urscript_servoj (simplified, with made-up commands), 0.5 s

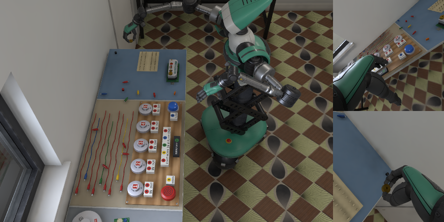R joints 110 48 -106 54 99 -51 1, 704 -403 111, 0 -1 -100, 100 6 0, 18, tips 15 31 124, 24 64 125, 6 63 124, -10 42 56, -22 42 51. L joints 99 110 -59 128 106 -77 7, 364 375 243, 0 0 -100, -97 26 0, 96, tips 15 12 123, 21 -106 124, 4 -106 125, -13 -107 122, -28 -104 102. Torso joints 219. Base. Camera 788 1503 1563, -10 -63 -77, -98 20 -4
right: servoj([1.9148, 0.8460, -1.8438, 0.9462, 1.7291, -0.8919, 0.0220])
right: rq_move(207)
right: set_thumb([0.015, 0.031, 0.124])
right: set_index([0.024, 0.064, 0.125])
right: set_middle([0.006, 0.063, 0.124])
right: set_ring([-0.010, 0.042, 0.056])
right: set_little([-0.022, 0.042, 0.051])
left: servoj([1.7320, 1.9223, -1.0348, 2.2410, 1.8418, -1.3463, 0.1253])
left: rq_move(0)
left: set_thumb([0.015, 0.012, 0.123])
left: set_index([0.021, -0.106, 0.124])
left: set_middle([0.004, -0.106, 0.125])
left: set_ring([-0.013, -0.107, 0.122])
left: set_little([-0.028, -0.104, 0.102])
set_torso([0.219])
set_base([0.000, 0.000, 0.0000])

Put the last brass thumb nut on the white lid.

right: servoj([1.9164, 0.8471, -1.8436, 0.9478, 1.7287, -0.8930, 0.0229])
right: rq_move(246)
right: set_thumb([0.017, 0.044, 0.119])
right: set_index([0.023, 0.056, 0.123])
right: set_middle([0.006, 0.056, 0.122])
right: set_ring([-0.011, 0.042, 0.056])
right: set_little([-0.021, 0.041, 0.052])
left: servoj([1.7323, 1.9233, -1.0341, 2.2410, 1.8429, -1.3472, 0.1249])
set_base([-0.001, 0.000, 0.0001])
